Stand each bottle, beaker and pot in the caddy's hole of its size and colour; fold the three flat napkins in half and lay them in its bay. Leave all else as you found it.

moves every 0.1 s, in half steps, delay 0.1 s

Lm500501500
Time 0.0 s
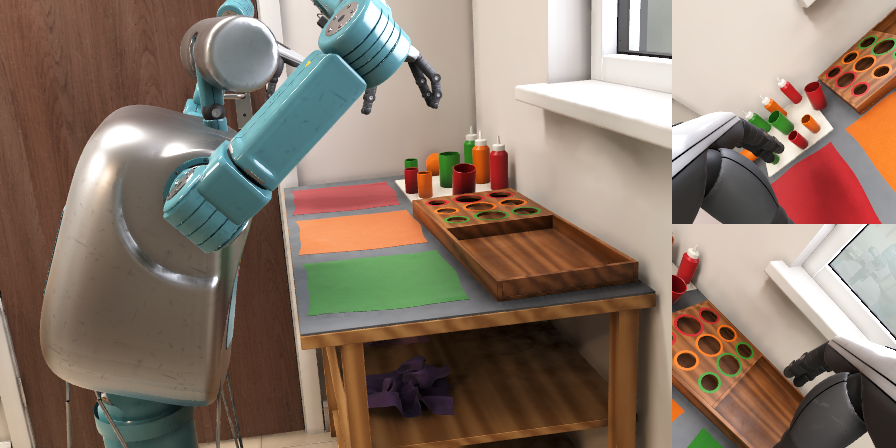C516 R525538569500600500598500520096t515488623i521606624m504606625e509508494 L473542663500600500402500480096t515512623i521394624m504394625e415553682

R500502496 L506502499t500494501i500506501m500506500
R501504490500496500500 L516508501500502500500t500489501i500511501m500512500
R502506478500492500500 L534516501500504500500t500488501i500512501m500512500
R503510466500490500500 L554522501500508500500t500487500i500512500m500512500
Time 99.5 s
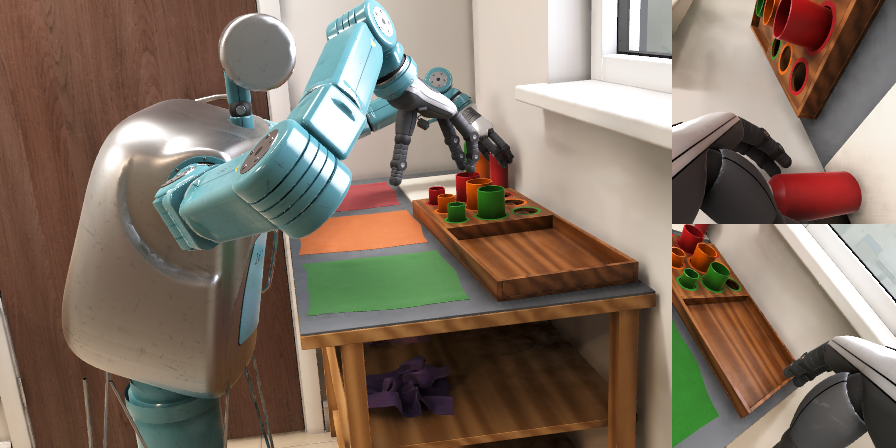C516 R529554503500600500589500546096t515488623i521606624m504606625e486537429 L587588671550585516470500595054t515488624i521419625m504419626e492566676

Lt500496500i500505500m500505500
Lt500496500i500505500m500505500
Lt500496500i500505500m500505500
Lt500496500i500505500m500505500
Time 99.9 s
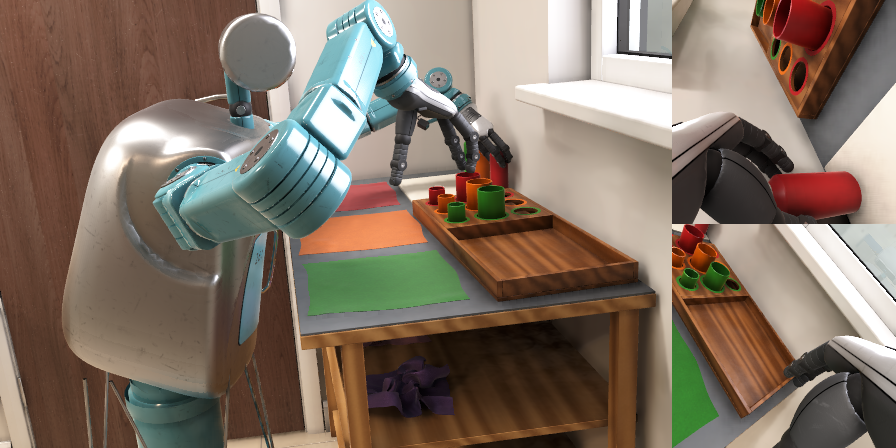C516 R529554503500600500589500546096t515488623i521606624m504606625e486537429 L587588671550585516470500595042t515482624i521426625m504426626e492566676

Lt500496500i500505500m500505500
Lt500496500i500505500m500505500
Lt500501500i500505500m500501500
Lt500499500i500501500m500501500
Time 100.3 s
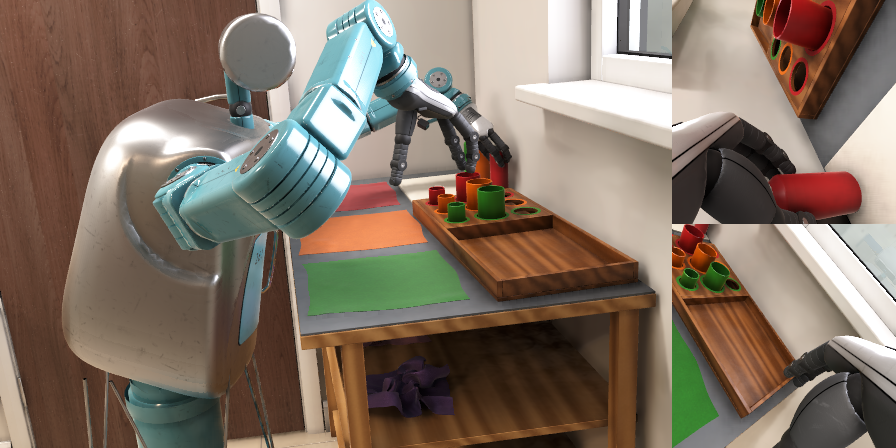C516 R529554503500600500589500546096t515488623i521606624m504606625e486537429 L587588671550585516470500595037t515482625i521430626m504429626e492566676

Lt500491499i500504499m500503499
Lt501483497i500508498m500506498
hold
Lt501484497i499509498m500507498
Lt501485497
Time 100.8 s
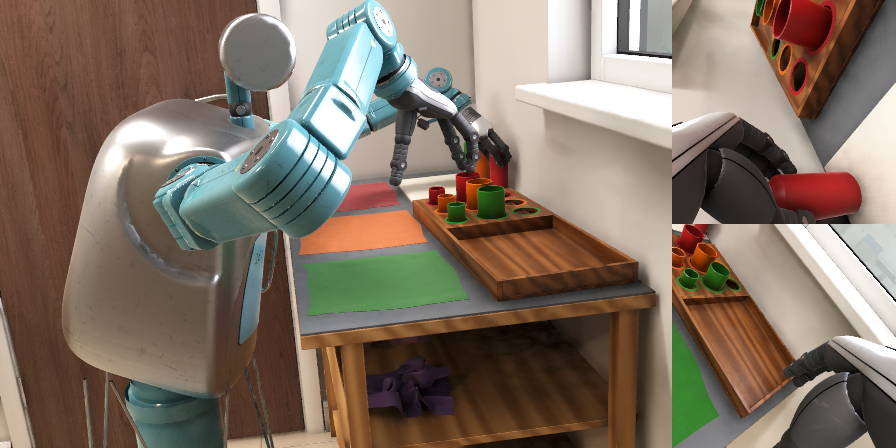C516 R529554504500600500589500546096t515488623i521606624m504606625e486537430 L587588671550585516470500595035t515480625i521431625m504429626e492566676

hold
hold
L498492500
L496480498
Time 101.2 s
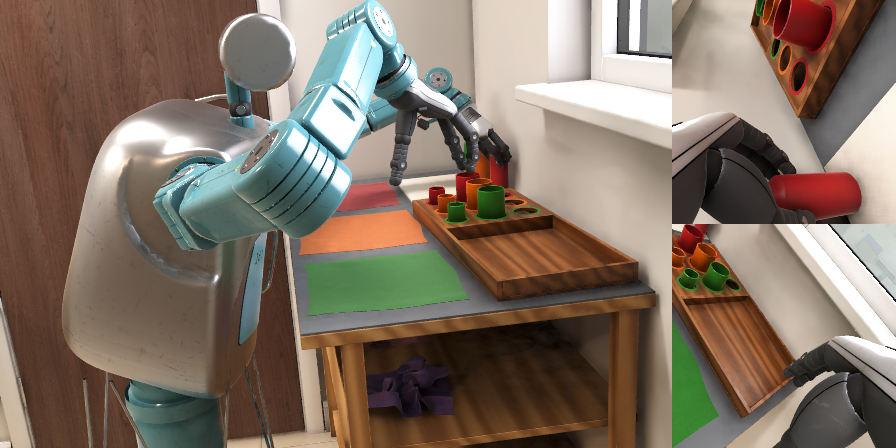C516 R529554504500600500589500546096t515488623i521606624m504606625e486537429 L587587671550585516470500595035t516480625i521431625m504429626e492566676

L492460495
L489446489
L488448473t500484497i500510498
L486458455t500482496i500511497m501508498
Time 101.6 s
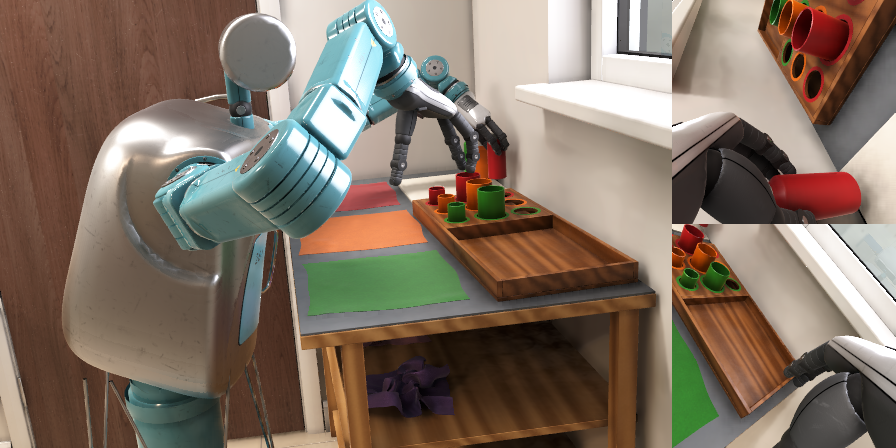C516 R529554504500600500589500546096t515488623i521606624m504606625e486537430 L585578668550585516470500595035t516480625i521431625m504429626e492563677

L487470443t501480496i500512497
L488480437500496500500t501479495i499512497
L490490433498494500500m500508497
L490496431498492500500
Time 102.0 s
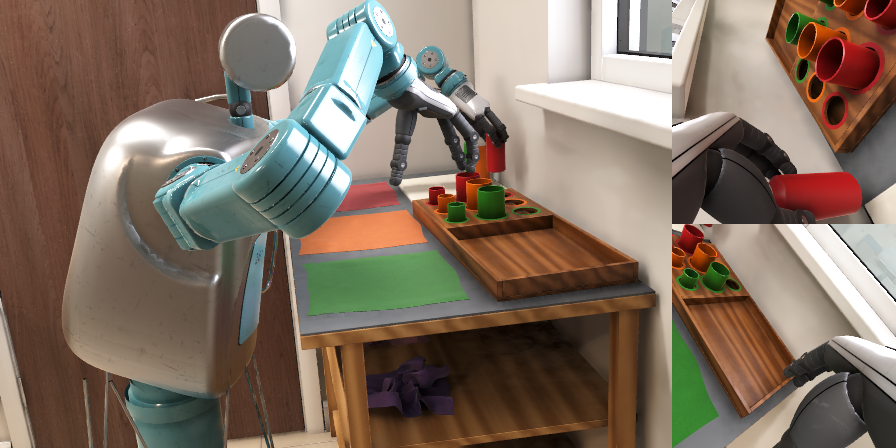C516 R529554503500600500589500546096t515488623i521606624m504606625e486537430 L582573655550585518467500594034t515480625i521431625m504430626e491563677

L490498429500490500500e496498502
L490500429500490500500e500496500
L490500431498490500500
L492502432498490500500
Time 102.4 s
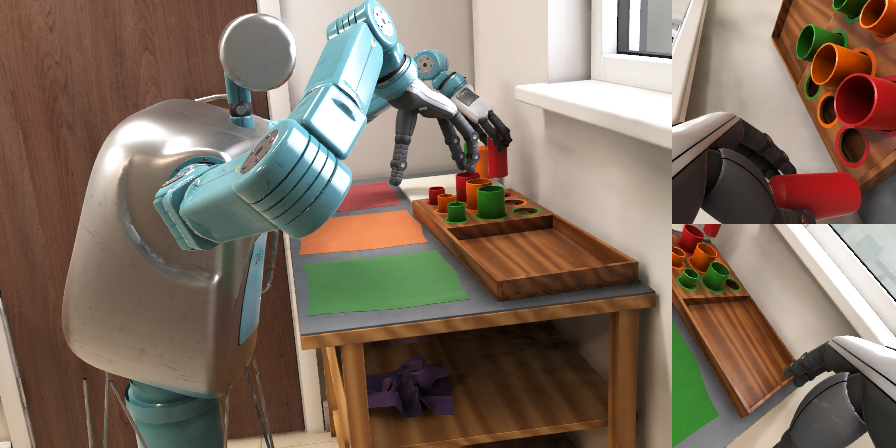C516 R529554504500600500589500546096t515488623i521606624m504606625e486537430 L580573640548585521460500592034t515480625i521431625m504430626e491563677

L493512442500492500500
L494520454
L496522474500498500500
L499518490
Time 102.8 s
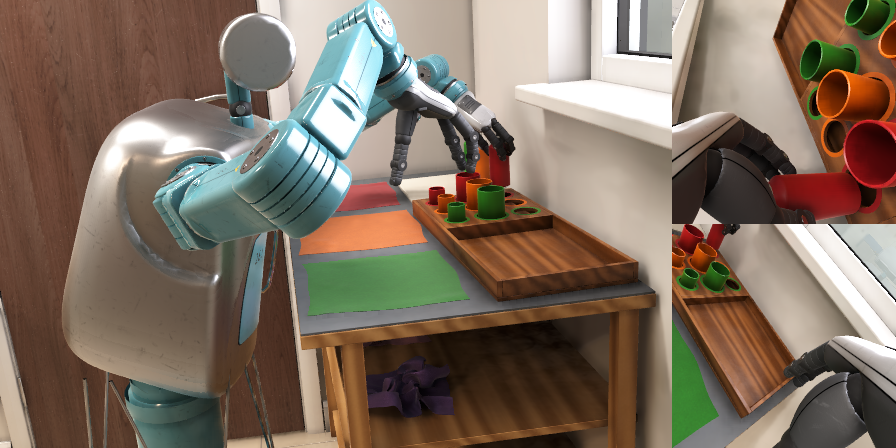C516 R529554504500600500589500546096t515488623i521606624m504606625e486537429 L579577631547585523456500590034t515480625i521431625m504430626e493564676

L500510498
hold
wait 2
L500500500
L500502500
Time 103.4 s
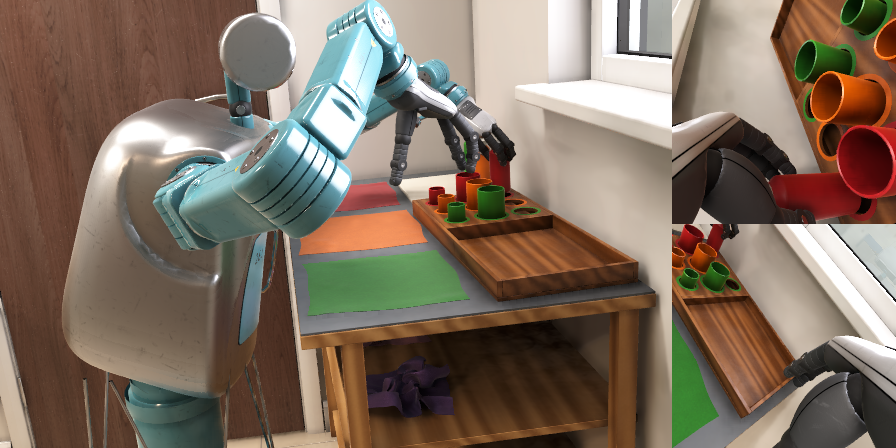C516 R529554504500600500589500546096t515488623i521606624m504606625e486537429 L579578631547585523456500590034t515480625i521431625m504430626e493565676

L500504500
L500506500
L500506500498500502500
L500504500
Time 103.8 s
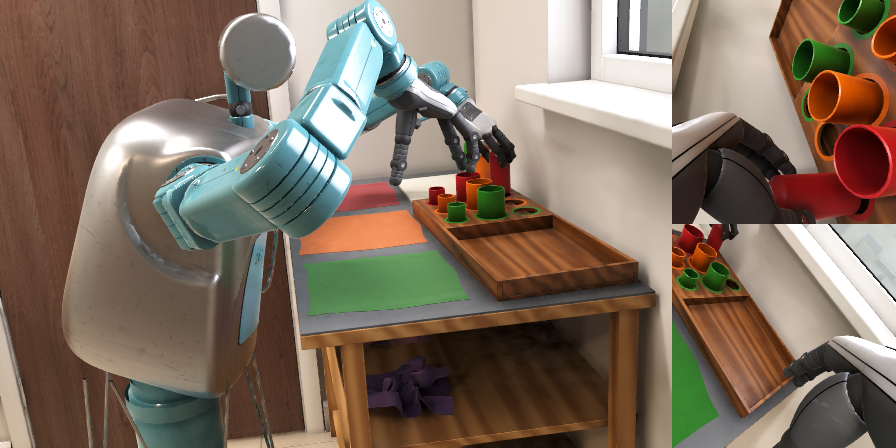C516 R529554503500600500589500546096t515488623i521606624m504606625e486537429 L579580631546586523456500590034t515480625i521431625m504430626e492565676

L500502500
L498502500
L498504500
L500508500
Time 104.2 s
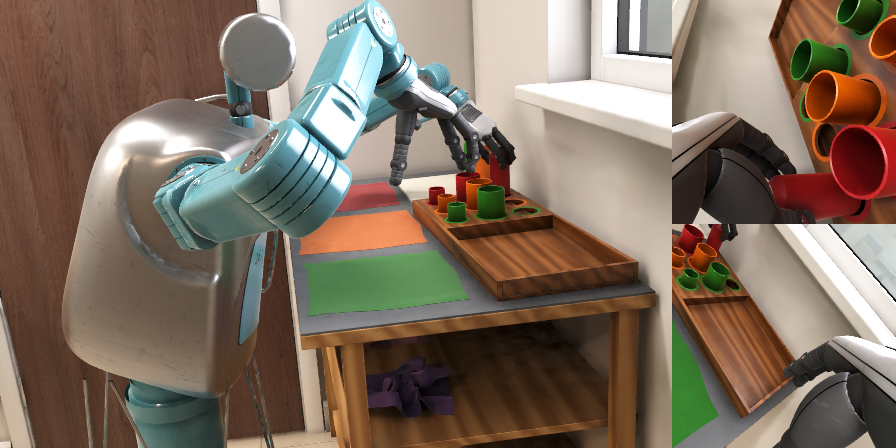C516 R529554504500600500589500546096t515488623i521606624m504606625e486537429 L579581631546586523456500590034t515480625i521431625m504430626e492565676

L500510498
L500512498
L500512500
L500512500
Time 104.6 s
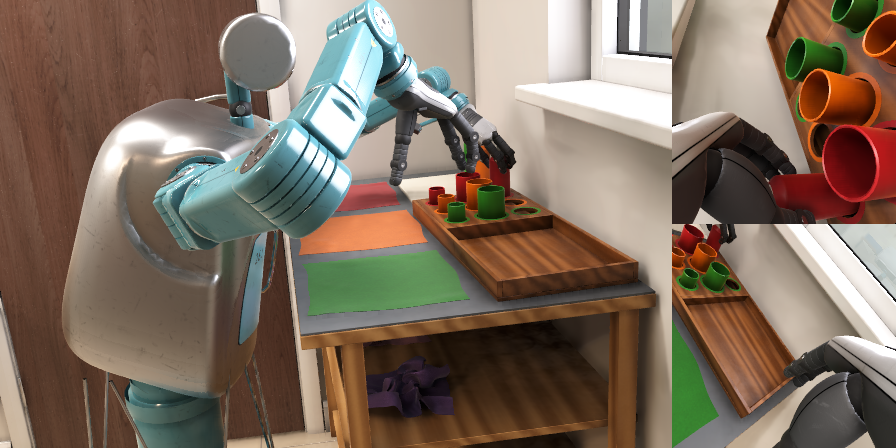C516 R529554503500600500589500546096t515488623i521606624m504606625e486537429 L579584631546586523456500590034t515480625i521431625m504430626e492566676

L500510500
L500510500
L500510500
L500512500
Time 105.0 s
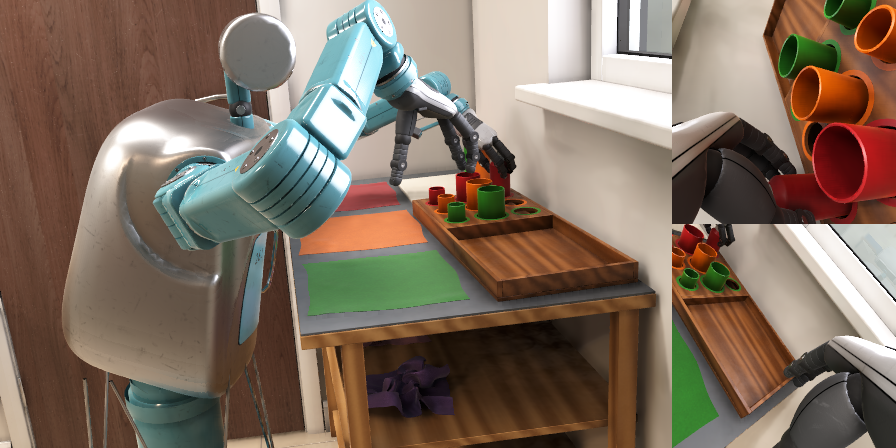C516 R529554504500600500589500546096t515488623i521606624m504606625e486537429 L579586630546586523456500590034t515480625i521431625m504430626e491567677

L498510500
L498510500
L500510500
L500508500
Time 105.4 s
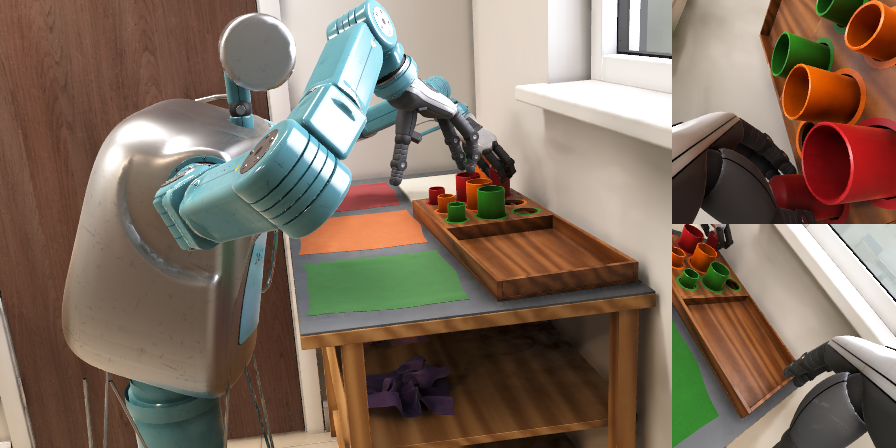C516 R529554503500600500589500546096t515488623i521606624m504606625e486537429 L579588630546586523456500590034t515480625i521431625m504430626e490567677

L500508500
L500500500
hold
hold
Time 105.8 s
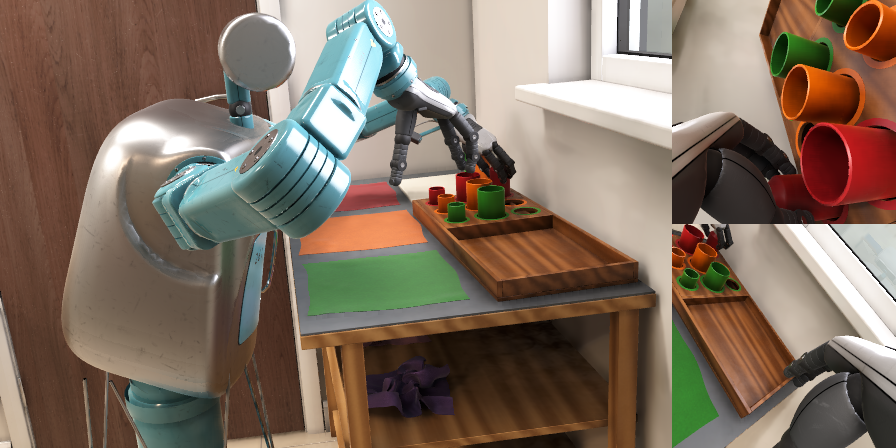C516 R529554503500600500589500546096t515488623i521606624m504606625e486537429 L579588630546586523456500590034t515479624i521431625m504429626e490568677

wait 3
Lt500488498i500507499m500505499
Lt500499500i500501500m500501500
Lt500501500i500499500m500499500
Lt500501500i500498500m500498500
Lt500501500i500498500m500498500
Lt500502500i500497500m500497500
Lt500507500i500491500m500493500
Lt500507500i500491500m501492500
Lt500504500
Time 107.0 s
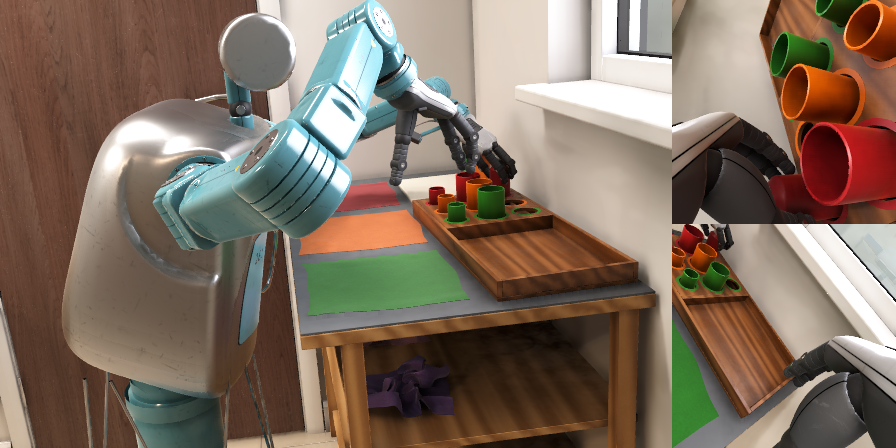C516 R529554503500600500589500546096t515488623i521606624m504606625e486537429 L579588630546586523456500590047t515486625i521423626m503423626e490568677

hold
Lt501500500
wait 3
L496490498
L492478497
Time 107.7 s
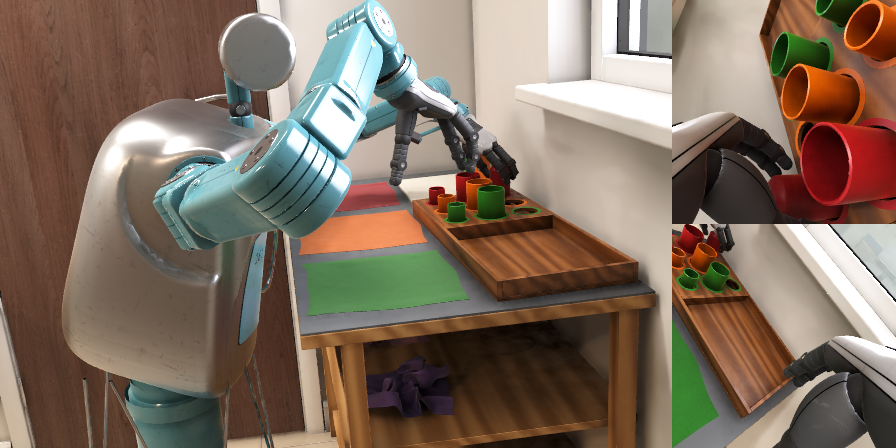C516 R529554503500600500589500546096t515488623i521606624m504606625e486537429 L579588630546586523456500590054t515488625i521419626m504419626e490567677

L483460491
L475446488
L471442495
L472446504500498500500t500502500i500497500m500498500
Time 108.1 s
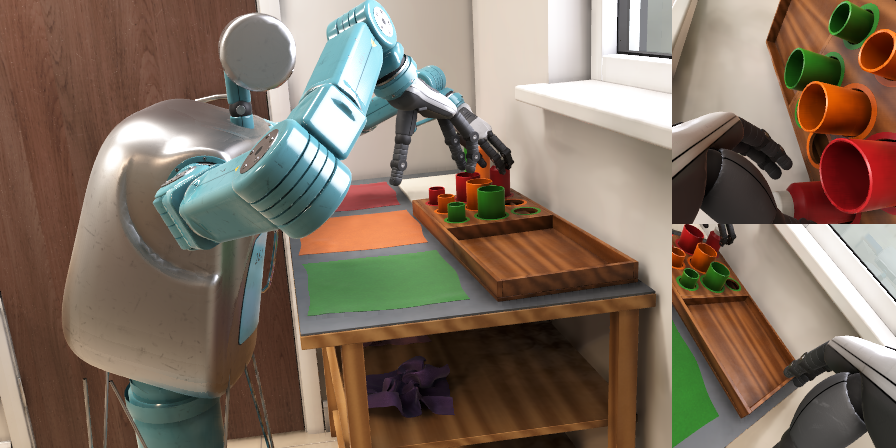C516 R529554503500600500589500546096t515488623i521606624m504606625e486537429 L574577629546586523456500590054t515488625i521419626m504419626e490564677

L476462528
L478480550502496500500
L480490568502496498500
L482496572
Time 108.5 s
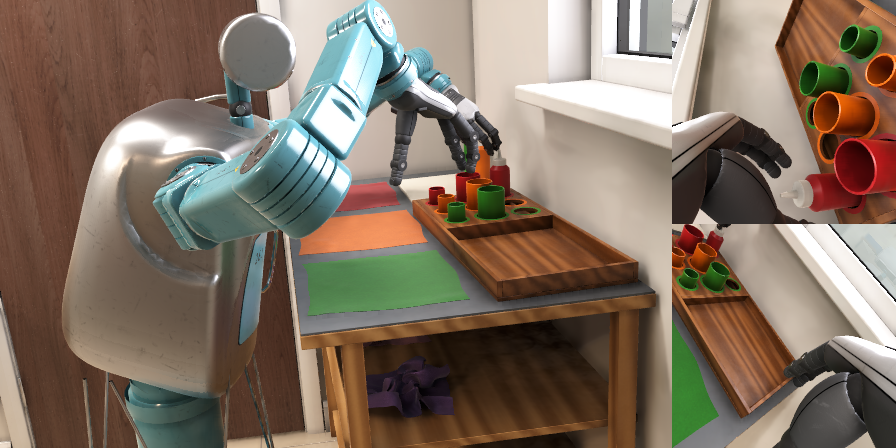C516 R529554504500600500589500546096t515488623i521606624m504606625e486537429 L569571638546585525454500589058t515490625i521417626m504417626e484561681

L487496575500496498500
L489498575
L497498575
L505498574502498500500
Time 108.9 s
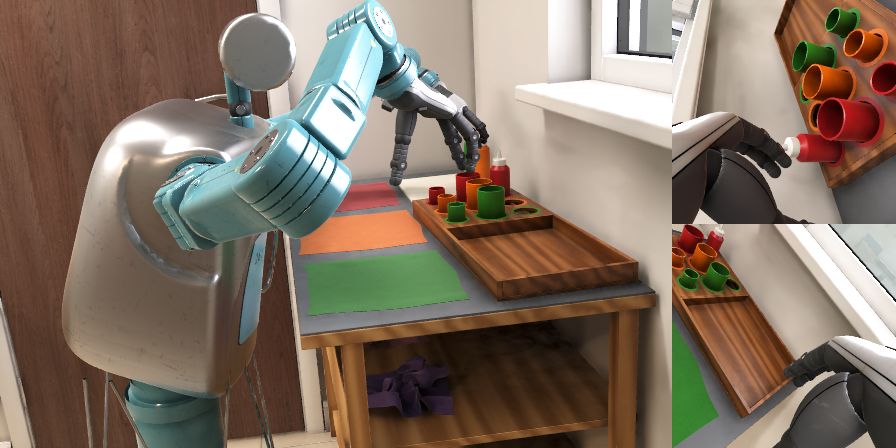C516 R529554503500600500589500546096t515488623i521606624m504606625e486537429 L566571652547585525452500588058t515490625i521417626m504417626e475559684

L509498576
L511498577500498500500
L511498575
L513498573
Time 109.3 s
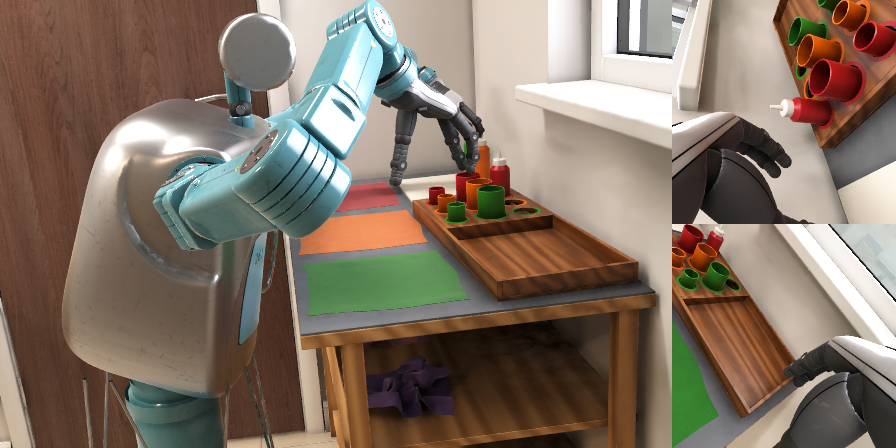C516 R529554503500600500589500546096t515488623i521606624m504606625e486537429 L568570668547585526451500587058t515490625i521417626m504417626e474559685

L513500573502498500500
L514504569e516498495
L519520557
L522532540500498500500
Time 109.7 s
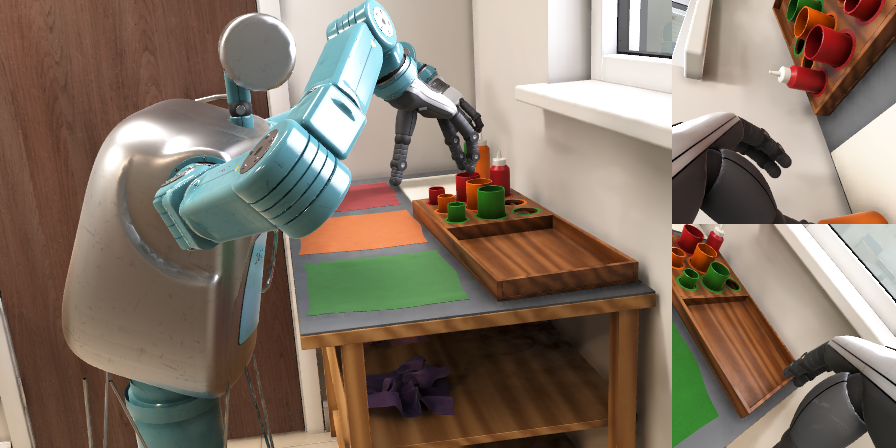C516 R529554503500600500589500546096t515488623i521606624m504606625e485537429 L572572685546585526451500587058t515490625i521417626m504417626e478559683

L518534522
L511524513
L507512505
hold
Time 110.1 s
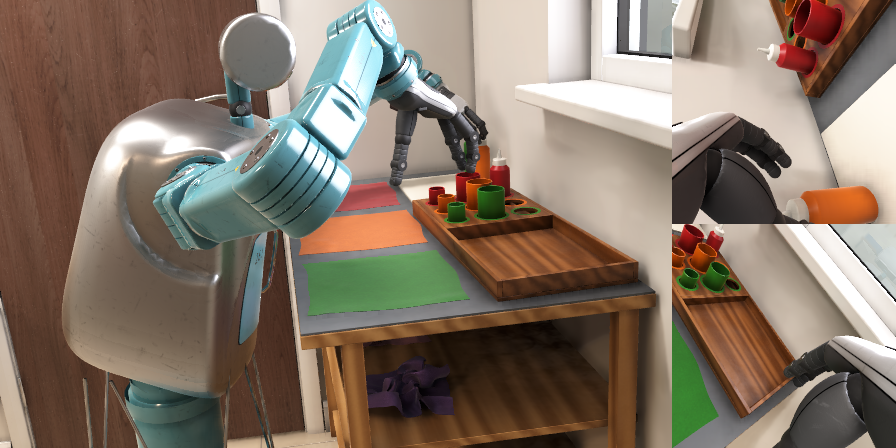C516 R529554503500600500589500546096t515488623i521606624m504606625e485537429 L574577688546585526450500587058t515490625i521417626m504417626e480561683

hold
hold
L502504500
L504508502
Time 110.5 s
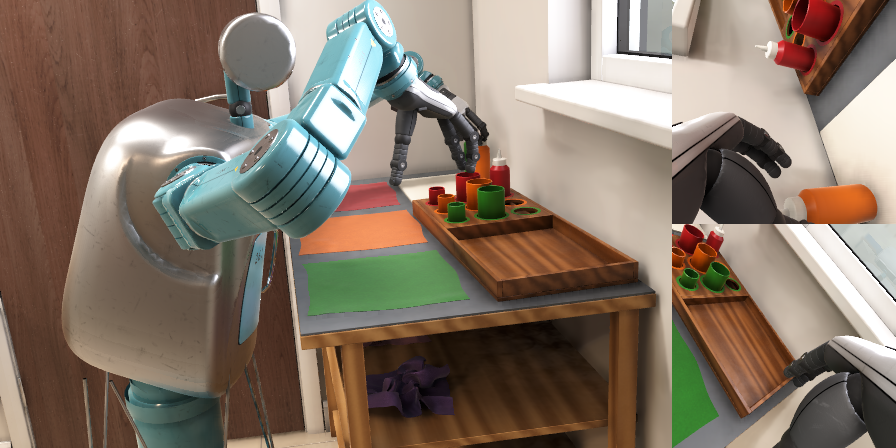C516 R529554503500600500589500546096t515488623i521606624m504606625e485537429 L575578688546585526450500587058t515490625i521417626m504417626e480561683

L508516503
L513524507
L515528509
L515528509
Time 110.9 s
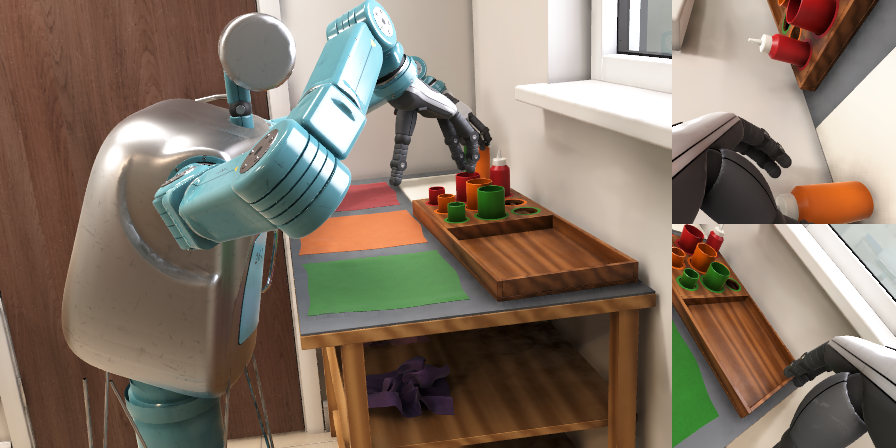C516 R529554503500600500589500546096t515488623i521606624m504606625e485537429 L577582689546585526450500587058t515490625i521417626m504417626e481562682

L515528507
L515526507
L510520505
L506512503
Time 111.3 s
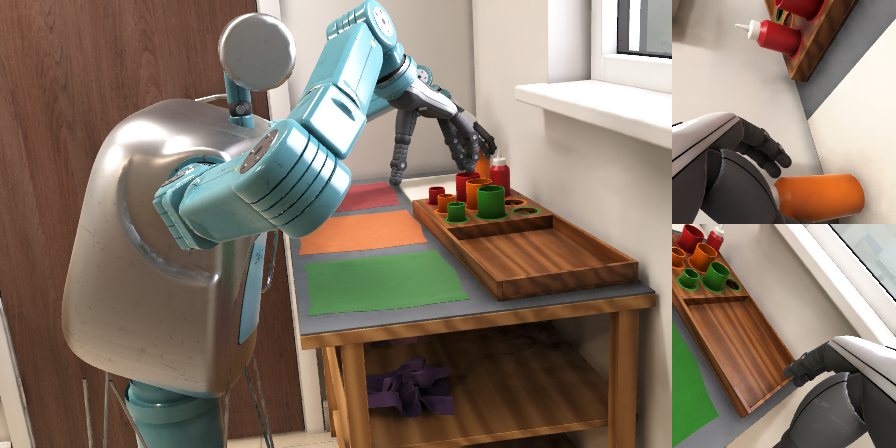C516 R529554503500600500589500546096t515488623i521606624m504606625e485537429 L580587691546585526450500587058t515490625i521417626m504417626e484564681

hold
hold
L500500500t500497500i500502500m500503500
Lt500495500i500504500m500506500
Li500504500
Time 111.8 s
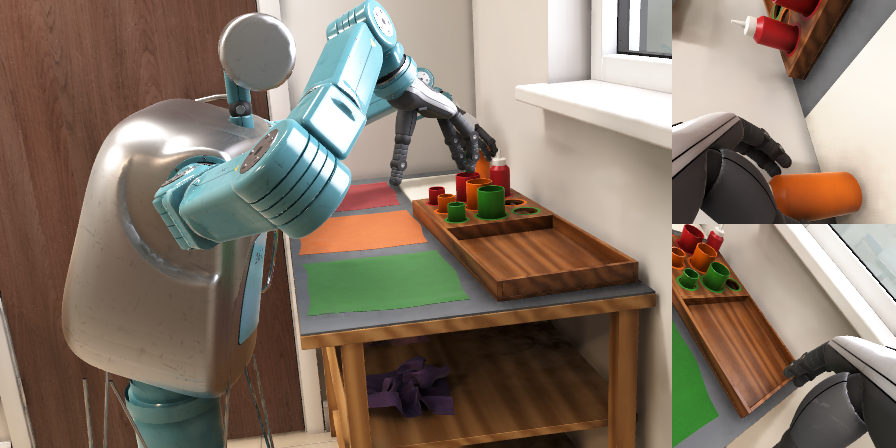C516 R529554503500600500589500546096t515488623i521606624m504606625e485537429 L580588691546585526450500587052t515487625i521419626m504421626e484564681

Lt500496500i500505500m500506500
Lt500496500i500505500m500506500
Lt500496500i500505500m500506500
Lt500496500i500506500m500506500
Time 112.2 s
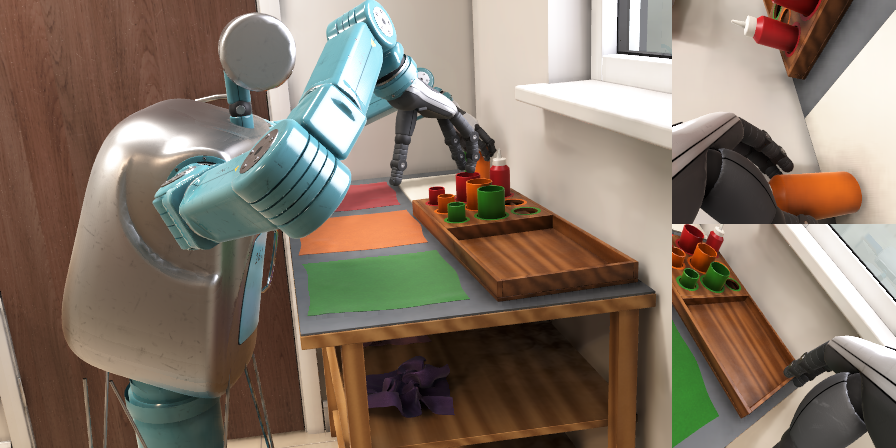C516 R529554503500600500589500546096t515488623i521606624m504606625e485537429 L580588691546585526450500587042t515483625i521424626m504427626e484564681

Lt500496500i500506500m500507500
Lt500500499i500506500m500501499
Li500506500
Li500507500m500500499
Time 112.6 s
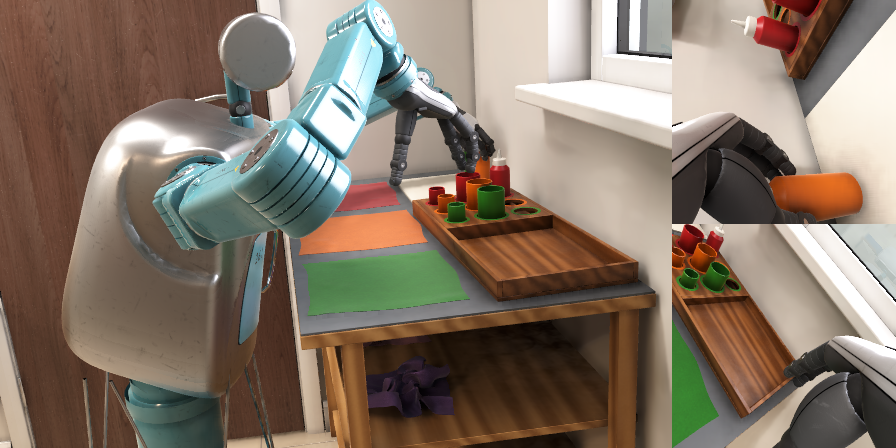C516 R529554503500600500589500546096t515488623i521606624m504606625e485537429 L580588691546585526450500587038t515483624i521431626m504429626e484564681

Lt500494499i500503499m500504499
Lt501485498i500507498m500506499
Lt501477496i500510496m500508498
Li499512497
Li499512496m500509497
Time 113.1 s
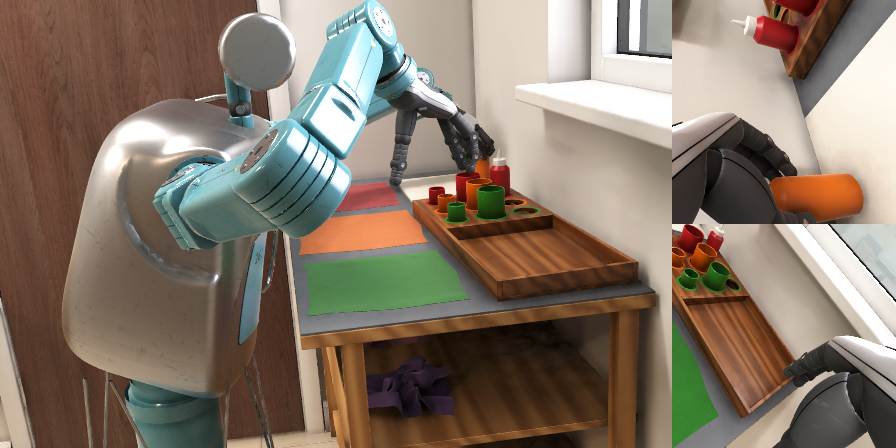C516 R529554504500600500589500546096t515488623i521606624m504606625e486537429 L580588691546585526450500587034t516481624i521433625m504430626e484564681

Lt501485497i499508498m500507498
hold
hold
L498490500
L496480498
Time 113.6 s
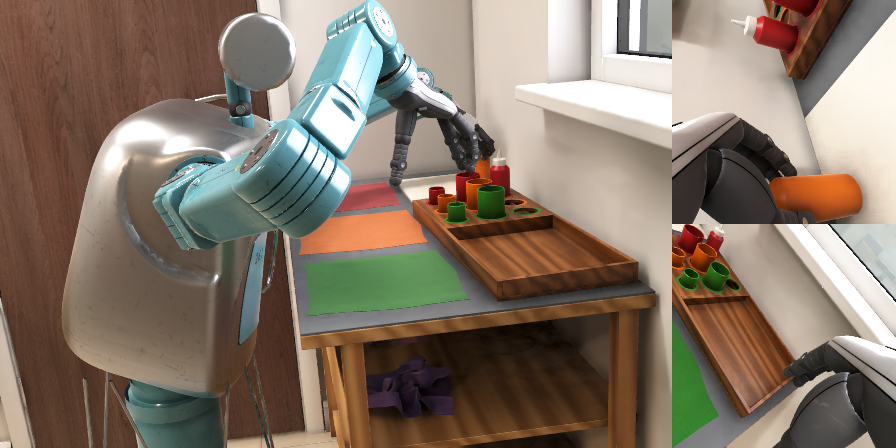C516 R529554504500600500589500546096t515488623i521606624m504606625e486537429 L580587691546585526450500587034t516481624i521433625m504430626e484564681

L492460495
L487446489
L482446476t500484497i500509498
L478456458t500482496i500510497m501508497
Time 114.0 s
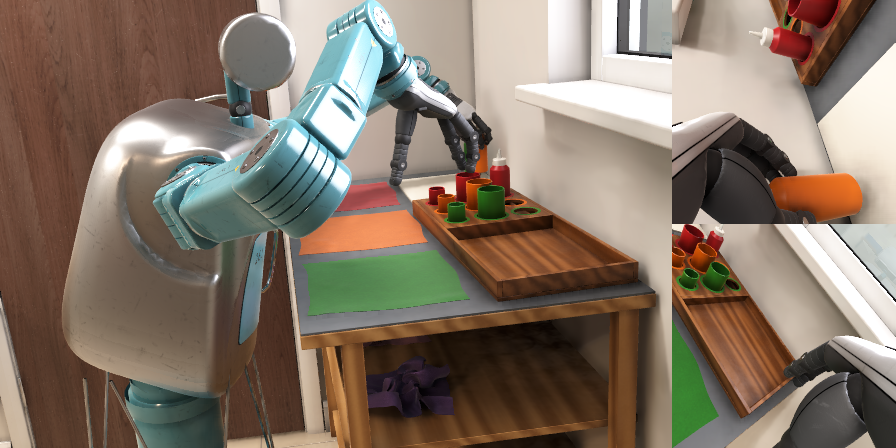C516 R529554503500600500589500546096t515488623i521606624m504606625e485537429 L578578688546585527450500587034t516481624i521433625m504431626e483561681

L475466446500502502500t500480496i500511497m501509497
L475470442t500479495i499512496
L475472440500500500500
L475472440i499511497
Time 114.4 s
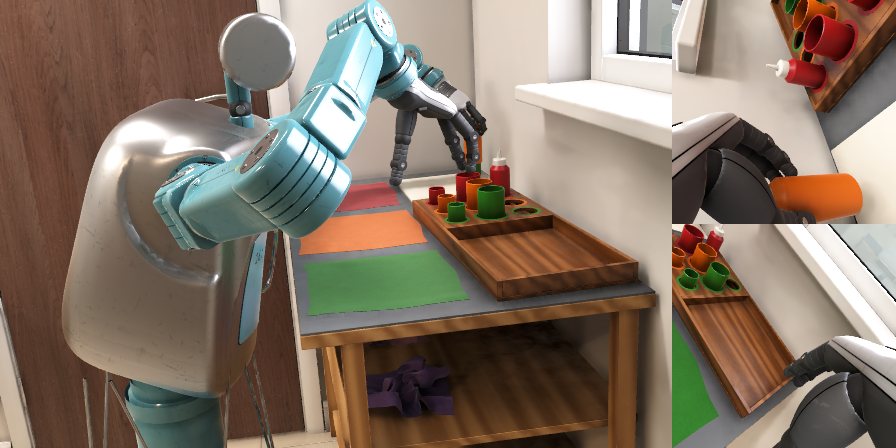C516 R529554504500600500589500546096t515488623i521606624m504606625e486537429 L572571676546585527451499587034t515481624i521433625m504431625e478560683

L475470440
L474470438e486486505
L476476436
L480482435
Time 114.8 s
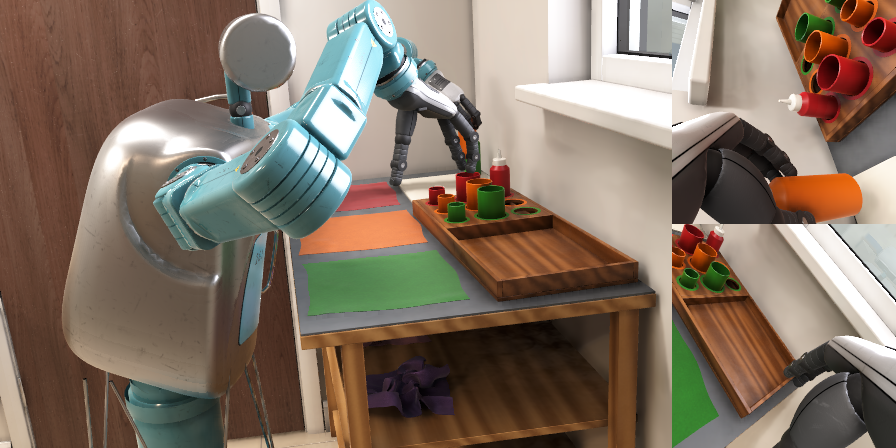C516 R529554503500600500589500546096t515488623i521606624m504606625e486537430 L567565663546585527450499587034t515481624i521433625m504431625e475558684

L488490433
L490494431498498500500
L492498428
L492498428
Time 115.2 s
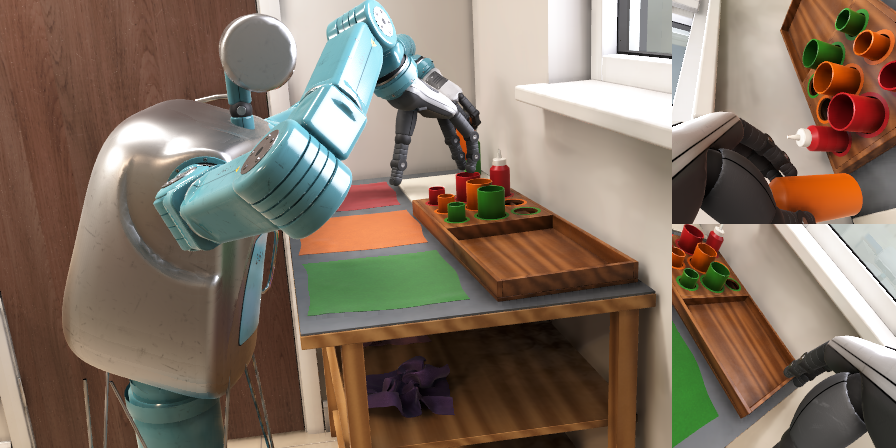C516 R529554503500600500589500546096t515488623i521606624m504606625e486537430 L565564648546585527449500586034t515481624i521433625m504431625e478558683

L492498428500500500500
L494498428500498500500
L500498430
L508500429
